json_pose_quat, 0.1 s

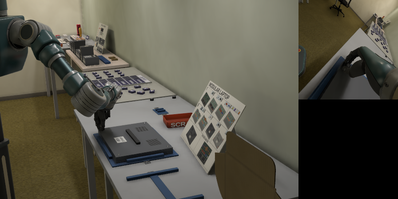R 354 -238 48, 1 4 -100, 59 81 4, 14, tips 19 34 124, 24 60 125, 6 65 125, -10 43 56, -22 42 51. Base. Camera -1199 -1247 704, 86 42 -28, 43 -90 -4
{"arm": {"position": [0.354, -0.238, 0.048], "rotation": [0.000, -0.310, -0.950, -0.019], "gripper": 0.014, "thumb": [0.019, 0.034, 0.124], "index": [0.024, 0.060, 0.125], "middle": [0.006, 0.065, 0.125], "ring": [-0.010, 0.043, 0.056], "little": [-0.022, 0.042, 0.051]}, "base": [0.000, 0.000, 0.000]}

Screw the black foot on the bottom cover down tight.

{"arm": {"position": [0.356, -0.239, 0.048], "rotation": [-0.006, -0.339, -0.941, -0.017], "gripper": 0.000, "thumb": [0.020, 0.048, 0.119], "index": [0.022, 0.054, 0.123], "middle": [0.006, 0.053, 0.120], "ring": [-0.011, 0.042, 0.056], "little": [-0.021, 0.041, 0.051]}, "base": [0.000, 0.000, -0.001]}
